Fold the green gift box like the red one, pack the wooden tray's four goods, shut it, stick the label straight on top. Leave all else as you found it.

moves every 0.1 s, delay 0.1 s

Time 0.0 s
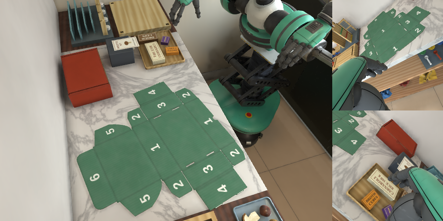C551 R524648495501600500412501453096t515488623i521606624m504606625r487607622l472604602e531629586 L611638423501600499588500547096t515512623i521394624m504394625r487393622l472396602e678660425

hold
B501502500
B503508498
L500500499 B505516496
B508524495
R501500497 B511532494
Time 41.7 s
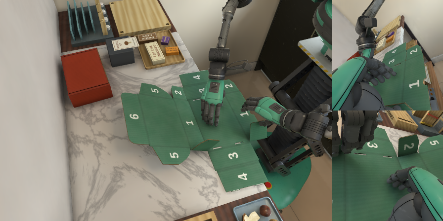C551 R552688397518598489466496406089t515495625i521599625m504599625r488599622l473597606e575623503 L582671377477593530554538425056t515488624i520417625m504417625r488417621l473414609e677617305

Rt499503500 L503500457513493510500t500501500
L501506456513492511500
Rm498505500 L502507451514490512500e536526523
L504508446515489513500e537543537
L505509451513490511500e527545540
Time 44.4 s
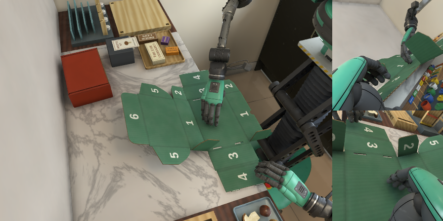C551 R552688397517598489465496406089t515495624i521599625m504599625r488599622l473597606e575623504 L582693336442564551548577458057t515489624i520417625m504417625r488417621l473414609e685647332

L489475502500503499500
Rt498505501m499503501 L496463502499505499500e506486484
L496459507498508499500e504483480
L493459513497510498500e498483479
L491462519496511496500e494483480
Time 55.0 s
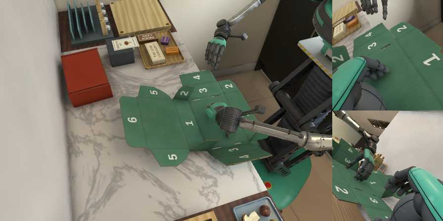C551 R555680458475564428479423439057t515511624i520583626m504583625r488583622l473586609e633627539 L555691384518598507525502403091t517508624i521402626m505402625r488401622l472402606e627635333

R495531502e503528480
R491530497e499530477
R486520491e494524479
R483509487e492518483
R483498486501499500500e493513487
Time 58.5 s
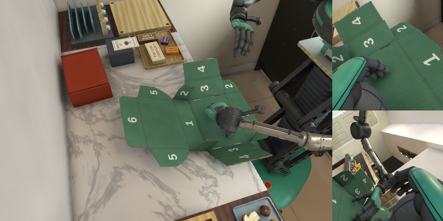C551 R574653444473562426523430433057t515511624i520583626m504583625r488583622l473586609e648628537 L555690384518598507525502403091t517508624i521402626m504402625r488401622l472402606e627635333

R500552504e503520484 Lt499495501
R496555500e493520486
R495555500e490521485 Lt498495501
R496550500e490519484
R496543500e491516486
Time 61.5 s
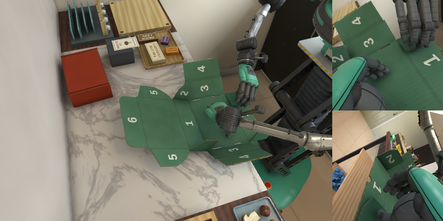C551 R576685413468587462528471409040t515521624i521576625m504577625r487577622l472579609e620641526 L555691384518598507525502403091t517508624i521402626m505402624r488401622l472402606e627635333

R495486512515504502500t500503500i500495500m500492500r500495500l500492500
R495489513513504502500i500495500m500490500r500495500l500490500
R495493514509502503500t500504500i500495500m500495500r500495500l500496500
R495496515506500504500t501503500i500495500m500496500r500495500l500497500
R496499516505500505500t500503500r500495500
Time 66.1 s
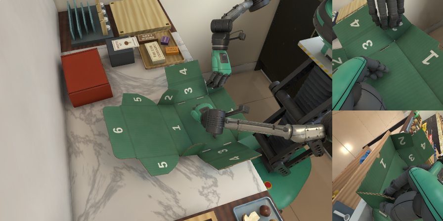C551 R550677425481598494531501405000t515540624i521551625m504553625r487553623l472550610e595637515 L542690383518598509532503405092t517508623i521401626m503402625r488401622l472402606e617631341

R481499493505501483500 Lt492490502m501497502
R481500493505501483500 Lt491489502
R481502493505501484500 Lt491489501
R481504493504502485500 Lt491489501
R482506493503502488500 Lm502497501
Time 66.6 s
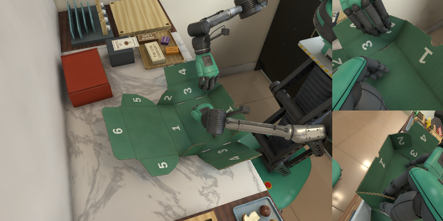C551 R544676423512599505532501405000t515540624i521551625m505553625r487553623l472550610e583636499 L542690382517598509532503405091t517507624i521401626m502401626r488401622l472402606e617631341

R483508494502501492500i498485493m500493497r502489494 Lt490488501m503498501
R484511495502501496500
R484514495501501498500
R485518495
R487521496 Lt490487501m501501501
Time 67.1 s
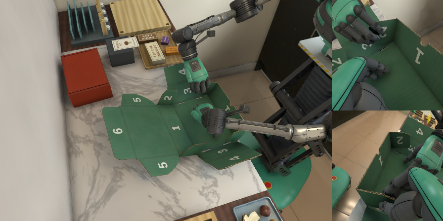C551 R538679421524597508531500405000t517540624i524551625m504553626r486553623l472550610e578634490 L542690382517598508532502405092t516507624i521401626m504399626r488401622l472402606e617631341

R491518498
Rt501532484m501492496r503488494 Lt490486500m501502500
Lm501503500
Lt490485500
L501513499t489489502i500496500m501500502r500496500l500496498
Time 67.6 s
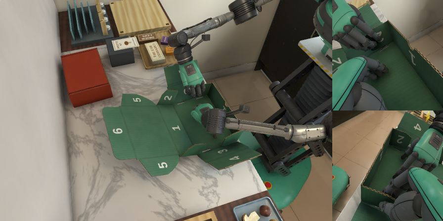C551 R535681420524597508531500405000t517540624i524551625m505553626r488553623l472550610e577633488 L542690382518598508532502405093t516507624i521401626m505398625r488401622l472402606e617631341

R499513500 L501507499t489490502i500495499m500498502r500495500l500495497
R499515500 L501501499t489491501
Rt503533483i496484492m499491495r501493497 L501493499t491494501m500498501
L499484498t499496500i500505501m500501500r500503500l499503502
L494471493t507498500i500510501m500507499r500509500l499507503e496488491
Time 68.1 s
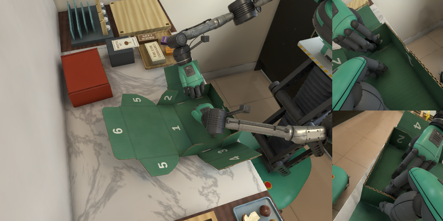C551 R534683420524597508531500405000t515540624i521551625m504553626r488554623l472550610e578634487 L542688382519598508531502405089t506500625i521396625m504396626r488396622l473400605e618631340

Rt505532483i499482491m501491494 L491463486t508496499i500513500m500509499r500512500l500511504e492482490
L487461478500500501500t505496499i500510499m500510499r500512500
L484464472499500502500i500509500m500511500r500512500l500509501
Ri497483492 L482476464497498506500t501497498i500511500m500512500r500512500l500511500
L481487458495497510500t500492500i500512500m500512500r500512500l500512500
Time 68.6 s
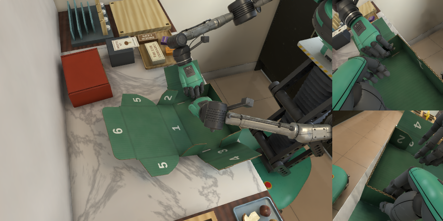C551 R534683420524597507531500405000t515540624i523551625m503553625r488554623l472550610e578634488 L536670371516598508532503405068t515496624i521414626m505411625r488415622l473415609e614622334

L481494454494496511500t500488500i500511500m499512500r500512500l500512500
L482498456495496511500t500488500i500512500m499512500r500512500l500511500
L484513470496498508500t500490500i500511500m500512500r500510500l500505500
L488527486t500490500i500506500m500510500r500505500l500504500
L492529498t500490500i500503500m500505500r500503500
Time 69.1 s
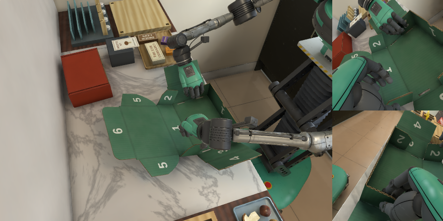C551 R534683419524597507531500405000t516540624i524551625m503553625r488554623l472550610e578634488 L527671350499600500536500407034t515480624i521433626m504430626r488433622l472431609e614619333

L495522504t501495499i500505499m500502499
L498512504t502482495i499511497m500506498
Lt500499500i500501500m500501500
Lt500491498i500503499m500502500
Lt501487496i500506498m500504499r500507500l500507500
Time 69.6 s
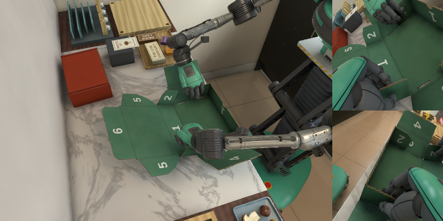C551 R534683420524597507531500405000t516540624i524551625m503553625r488554623l472550610e578634488 L525678351499600499536500407014t516467623i521440624m504436625r488435622l472433609e612620336

Lt502476491i499513496m501507498
Lt503477489i499513495m501508497r500506500l500506500
Lt502481491i499514495m500506498r500504500l500503500
Lt502482491i500517493m500505498r500503500l500503500
Lt502482491m500505499r500503500
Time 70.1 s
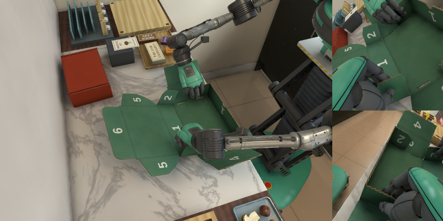C551 R534683420524597507531500405000t516540624i524551625m503553625r488554623l472550610e578634488 L525678351499600499536500407000t516456620i520443624m504443623r488443622l472441609e612620336

Lt503480491i500518493m500506499r500503500l500503500
Lt502479490
Lt502478489i497519492m500506498r500503500l500503500
L501501500500500500500t501476488i496519491m500507497r500505498l500503500
hold
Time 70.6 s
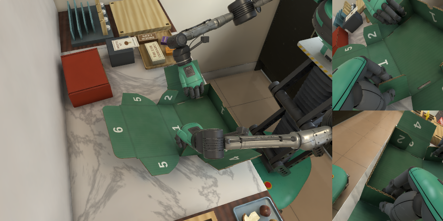C551 R534683420524597507531500405000t516540624i524551625m503553625r488554623l472550610e578634488 L525678351498600499536500407000t518457621i525445625m504445624r488446622l472445609e612620336

L500501500500500501500i496519491r501505498
R506508502501502500500 L501501502498502505500
R509508503501503500500 L503500503497504509500
R510508503500504501500 L507500504496504513500
R509507503500504501500 L509500504495502516500e532514475
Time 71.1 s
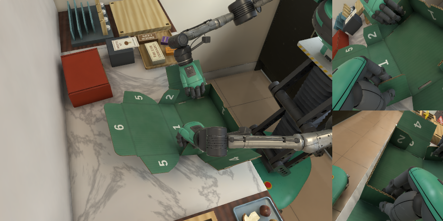C551 R536683420524597507528500404000t516540624i524551625m503553625r488553623l472550610e579635490 L526678352489599496533500405000t517457621i524445625m503445624r488446622l472447609e619624331

R507507502t502532483i495482491m502492496r500493496 L511500503495500517500
L512501503495500518500
L512502502495500518500i496520491
L512503502495500517500
Rt503532483m500493497 L511504502495499517500
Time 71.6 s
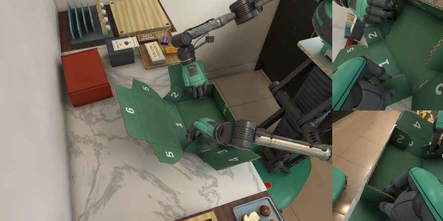C551 R537683420524597506526500403000t516540624i523551625m505553625r487554623l472550610e580636492 L531678354459590486531500405000t517456621i521445625m503445624r488446623l472447609e637630321

L511504502495499518500
L511505502495499518500
L511506502495499518500
L510506501495499518500
L509507501495500518500
